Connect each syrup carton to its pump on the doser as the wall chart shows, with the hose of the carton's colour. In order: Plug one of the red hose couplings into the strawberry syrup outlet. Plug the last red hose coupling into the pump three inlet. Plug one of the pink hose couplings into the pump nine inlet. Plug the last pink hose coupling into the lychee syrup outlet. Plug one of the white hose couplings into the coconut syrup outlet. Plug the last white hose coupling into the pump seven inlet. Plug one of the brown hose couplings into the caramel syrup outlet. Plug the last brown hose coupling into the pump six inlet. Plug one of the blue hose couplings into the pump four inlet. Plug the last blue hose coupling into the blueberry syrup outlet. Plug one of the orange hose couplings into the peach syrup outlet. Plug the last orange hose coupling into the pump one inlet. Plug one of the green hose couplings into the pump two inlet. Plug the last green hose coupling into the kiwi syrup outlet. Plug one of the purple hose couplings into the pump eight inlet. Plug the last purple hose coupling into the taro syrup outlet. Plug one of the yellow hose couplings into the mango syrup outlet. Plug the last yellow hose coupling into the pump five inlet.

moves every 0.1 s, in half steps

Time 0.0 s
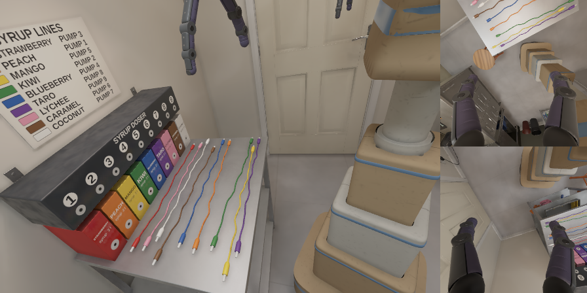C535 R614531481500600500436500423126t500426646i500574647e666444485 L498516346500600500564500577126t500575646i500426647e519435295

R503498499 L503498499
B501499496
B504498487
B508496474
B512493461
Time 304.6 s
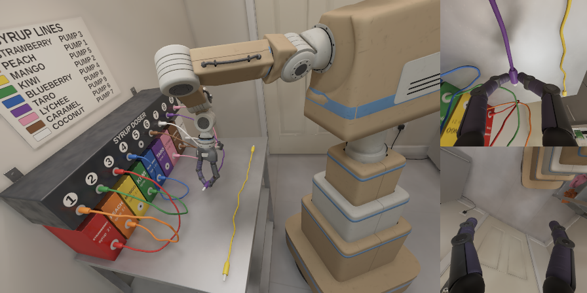C535 R675579489500600500403500475126t500426646i500574647e715485456 L459631385479594472580500440010t500514646i500487646e471525369

L511478548504532499500
L507480547504532501500
L503484546506534502500
L497486544507536505500
L491488543506536506500
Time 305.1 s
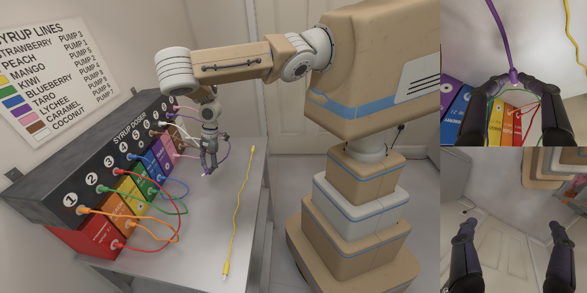C535 R675579489500600500403500475126t500426646i500574647e715485456 L460626399471595486555505417011t500514646i500487646e470526369

L484490541504534506500
L472492537506534508500
L463494534507538509500
L455498526507538509500i500510497e508484484
L448500522507536509500t500491497i500513495e509488482
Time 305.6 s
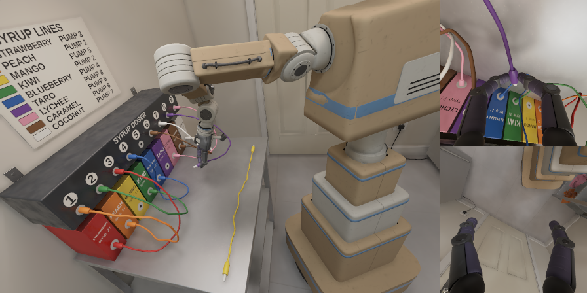C535 R675579489500600500403500475126t500426646i500574647e715485456 L451625409462593501524512404011t500514646i500487646e471524368

L443504522507536509500t500489496i500516494
L442508520508536507500t500487495i500518492
L441510522508536507500t500485494i500520491
L445514525506534506500t500484493i500522489
L448520528505532504500
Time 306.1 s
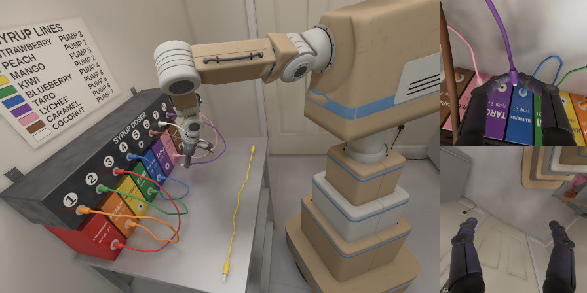C535 R675579489500600500403500475126t500426646i500574647e715485456 L435629416460589519492517402009t500513646i500488646e472524366

L451524530505528504500
L456524529505526504500
L461520527504522501500
L467516520502516501500
L478510514502510501500
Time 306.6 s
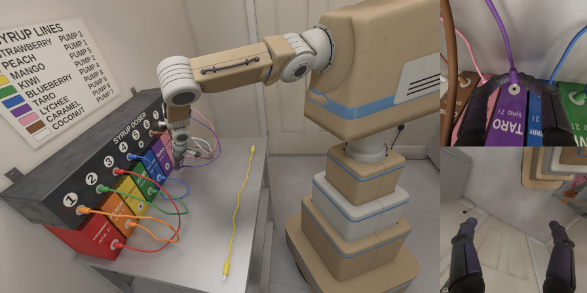C535 R675579489500600500403500475126t500426646i500574647e715485456 L424635423464588530470520407009t500513646i500488646e470532370

L484506509502506501500
L487504506t500487494i500519491
L492500504t500491496i500512495
Lt500493497i500510496
L500496500
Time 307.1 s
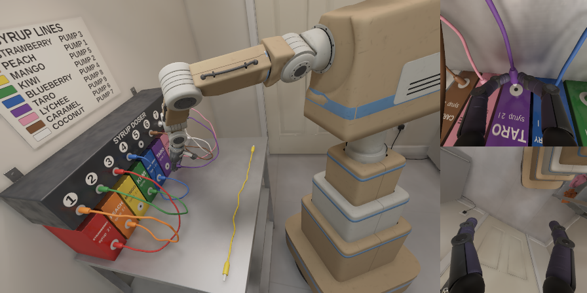C535 R675579489500600500403500475126t500426646i500574647e715485456 L420637425464588532468520408010t500514646i500488646e469535371

hold
hold
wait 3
L503494499498500499500
hold
hold
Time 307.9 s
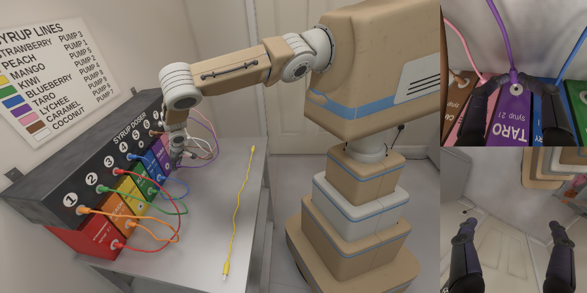C535 R675579489500600500403500475126t500426646i500574647e715485456 L420637425464588531468520407010t500514646i500488646e469535371

hold
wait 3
L493496502499500496500t500488495i500516493
L484496503498500493500t500485494i500520491
L482496504t500485493i500521490
L483496507t500485493
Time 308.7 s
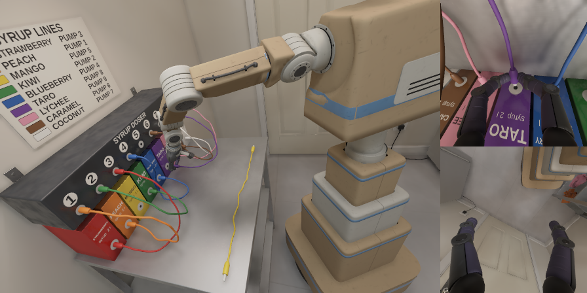C535 R675579489500600500403500475126t500426646i500574647e715485456 L417637426467589531468520407009t500514646i500488646e469537373

L483496505500498500500
L483496505
L484496503
L486496504
L489494502t500484493i500523489
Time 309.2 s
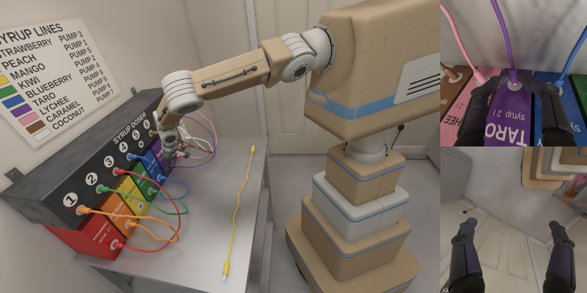C535 R675579489500600500403500475126t500426646i500574647e715485456 L413637427467590530469520407009t500513646i500488646e468540375

L489494502t500481491i500527486
L489496502t500478488i500531482
L490498503t500475486i500535478
L486496504t500472484i500538475
L481496506t500470482i500541471
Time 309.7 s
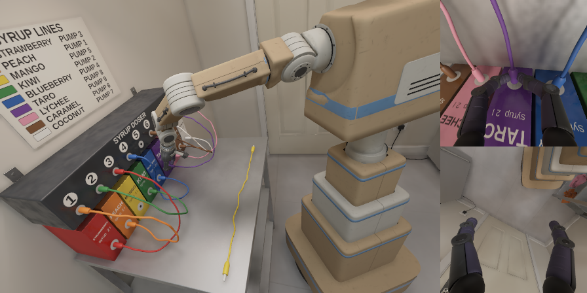C535 R676579489500600500403500475126t500426646i500574647e715485456 L411637428468590530469520407008t500513645i500488645e468542376

L475496506
L472496507
L476498507
L483498505
L489496502
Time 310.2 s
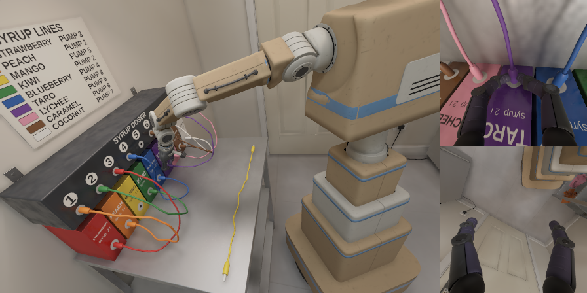C535 R676579489500600500403500475126t500426646i500574647e715485456 L410637428468590530469520407007t500512645i500488645e468545378

L498496499
L505496498
L510496497
L510494495
Lt500473485i500538476
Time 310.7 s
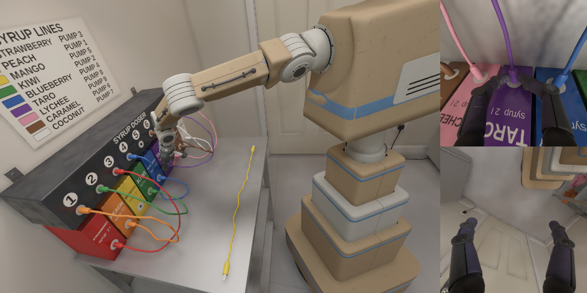C535 R675579489500600500403500475126t500426646i500574647e715485456 L410637428467589530469520407007t500512645i500488645e468542376

Lt500471482i500541471
L510496497
Lt500477487i500533480
L510494497t500492497i500512495
L510492495t500501500i500499500
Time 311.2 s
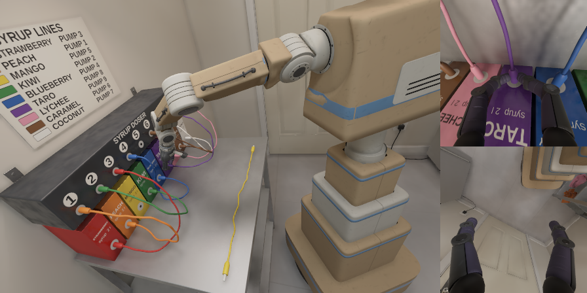C535 R675579489500600500403500475126t500426646i500574647e715485456 L410637428466589530469520407009t500513645i500488646e468542376

L515486493t500503500i500497500
L521480488498498499500t500505500i500495500
L530474481496494499500t500515500i500485500
L541470474495492496500i500486501
L558466467494488494500
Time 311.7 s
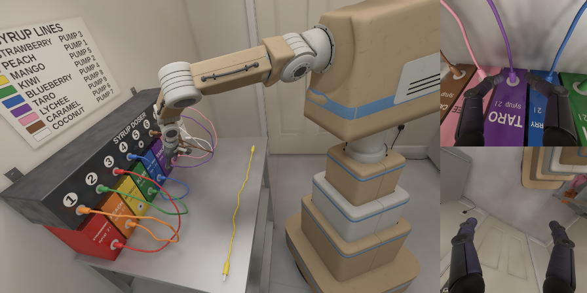C535 R675579489500600500403500475126t500426646i500574647e715485456 L417632425466590527473518406034t500526646i500476646e469534371

L570464463494486494500
L580466460493484491500i500498500
L587470458491482490500
L588474461491480488500i500499500
L590476462491478488500
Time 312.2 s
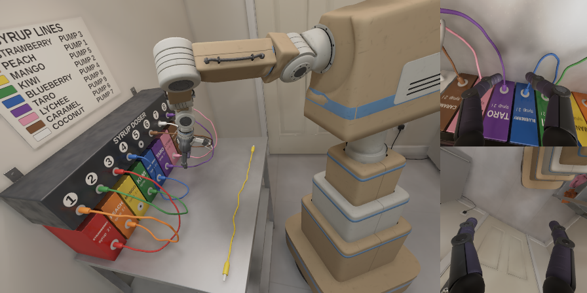C535 R675579489500600500403500475126t500426646i500574647e715485456 L440624414471594515491513401041t500529645i500472646e473522365

L594478461489474488500
L598484462490472486500
L599490467490470486500
L597496471490468486500
L588502474490466486500
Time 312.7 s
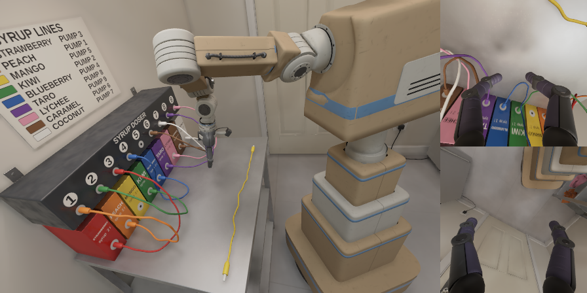C535 R675579489500600500403500475126t500426646i500574647e715485456 L465622405479598500519504402041t500529645i500471646e474518364

L579508475490462486500
L564514469491462490500
L546516461491462495500
L523516440492462497500
L500514422491464501500
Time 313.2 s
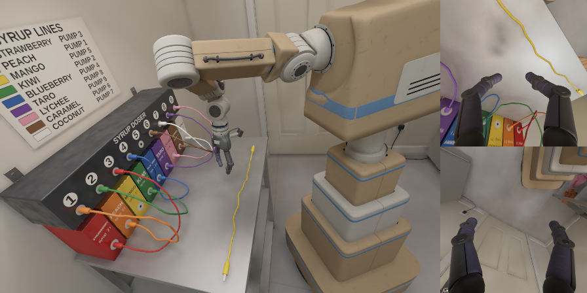C535 R675579489500600500403500475126t500426646i500574647e715485456 L477626393487598487552495414041t500529645i500471646e472521366

L482512407489468507500e514472479
L469508400488472509500e517472476
L463504396490474511500e519470477
L464504396489476513500e516474478
L473504395487478512500
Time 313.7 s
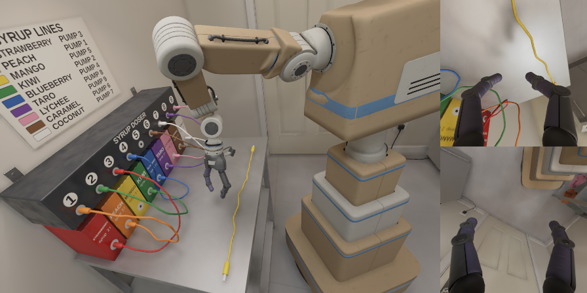C535 R675579489500600500403500475126t500426646i500574647e715485456 L469629367483595474572493431041t500529645i500471646e477513361

L478504393486476514500
L494506392486474514500
L509508391484472516500
L522510395484472516500
L529512400483470517500
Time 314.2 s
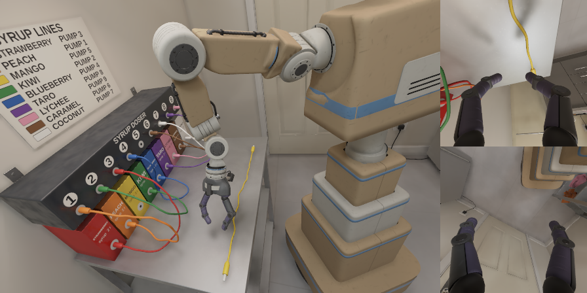C535 R675579489500600500403500475126t500426646i500574647e715485457 L470632338480588456587496451041t500529645i500471646e477514360

L529516406484470516500
L522518412486472514500
L513518426490478509500
L505516444494486506500
L503512463497492503500
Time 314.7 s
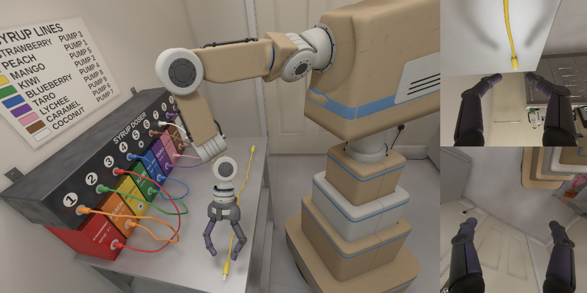C535 R675579489500600500403500475126t500426646i500574647e715485457 L473637319482581444595500470041t500529645i500471646e473523362

L502506475
L502502488
hold
L503498497
hold
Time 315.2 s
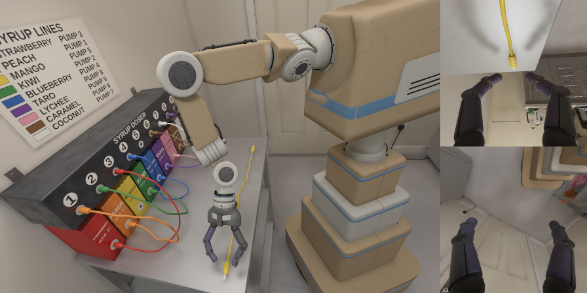C535 R675579489500600500403500475126t500426646i500574647e715485457 L473638317482581444596501470041t500529645i500471646e473525362

hold
hold
L501510498505498498500t500490500i500510500
L501522496510498495500t500493499i500511498
L499526496512500496500t500498500i500503500
L499524496511500498500t500497501i500503501
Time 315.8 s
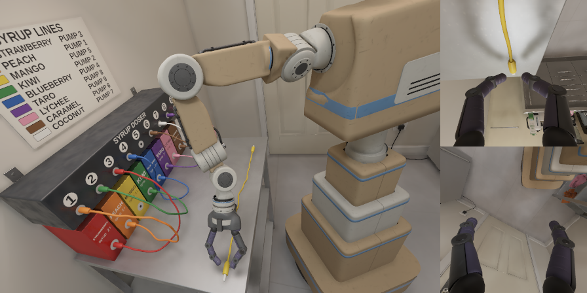C535 R675579489500600500403500475126t500426646i500574647e715485457 L473642316485584448596500471027t500523645i500480646e472527363

L501522496507500498500
L501516498504500499500i500503500
L502512501503500499500t500491497i500515495
L501508498t500499500i500501500
L503504499
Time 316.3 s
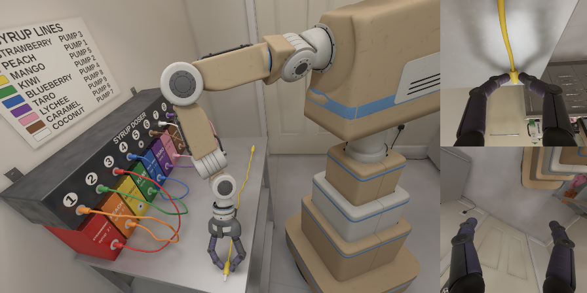C535 R675579489500600500403500475126t500426646i500574647e715485457 L473647316486586452596500471012t500516645i500487645e471532364

Lt500504501i500493502
Lt500503501
Li500496501
Lt500496501i500503501
Lt500496500
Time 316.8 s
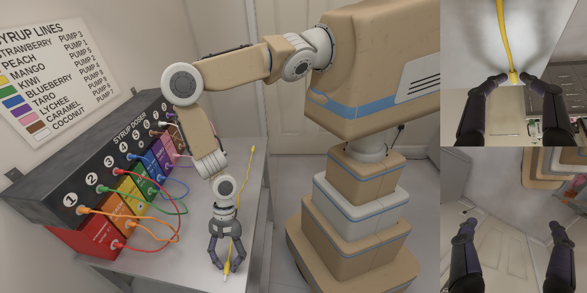C535 R675579489500600500403500475126t500426646i500574647e715485457 L473647316486586452596499471018t500517646i500483647e471532364

Lt500495500i500505500
Lt500494500i500506500
Lt500495500i500506500
Lt500497499i500505498
Lt500491495i500515493
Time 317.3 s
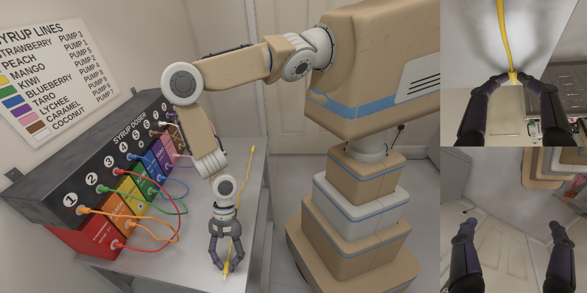C535 R675579489500600500403500475126t500426646i500574647e715485457 L473646316486586452596500471011t500514647i500486647e471532364

Lt500485492i500523488
Lt500484492i500524488
hold
hold
hold
L503500499
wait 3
L500498500
L500494500
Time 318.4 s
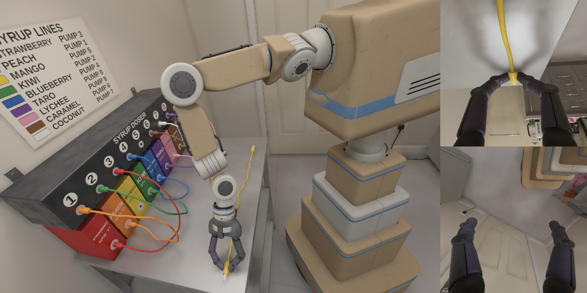C535 R675579489500600500403500475126t500426646i500574647e715485457 L473647316486586452596500471009t500512645i500487646e471532364

L503488499
L503484497t500489496i500516493
L503484499t500493497i500511496
hold
Lt500493497
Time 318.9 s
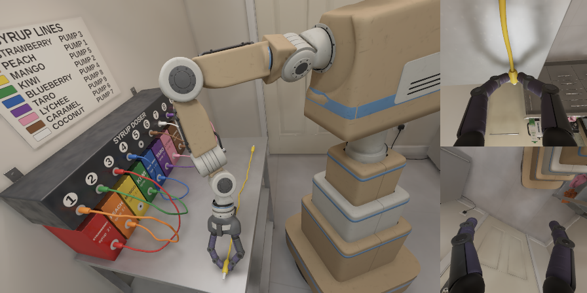C535 R675579489500600500403500475126t500426646i500574647e715485457 L473644316486586452596500471010t500513646i500487646e472529363

Li500511496
hold
L503496499
hold
L503490499
L503480499502502501500
L503466499505506498500
